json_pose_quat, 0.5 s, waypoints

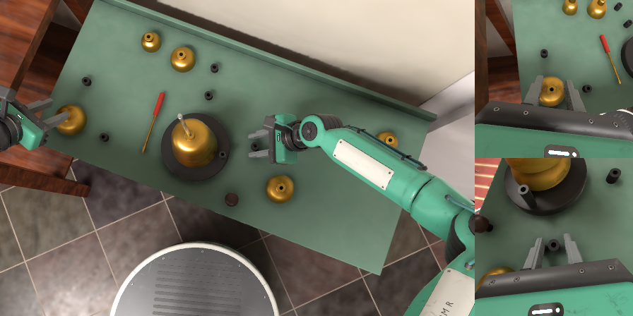R 558 -130 17, -7 64 -77, 99 10 -1, 35. L 583 333 95, 54 -36 -76, -56 -83 0, 38. Base. Camera 368 -99 1081, 14 1 -99, 9 -100 1
{"right": {"position": [0.558, -0.130, 0.017], "rotation": [0.255, -0.630, -0.698, -0.226], "gripper": 0.035}, "left": {"position": [0.583, 0.333, 0.095], "rotation": [0.098, 0.899, -0.273, 0.329], "gripper": 0.038}, "base": [0.000, 0.000, 0.000]}

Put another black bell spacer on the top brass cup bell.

{"right": {"gripper": 0.000}}
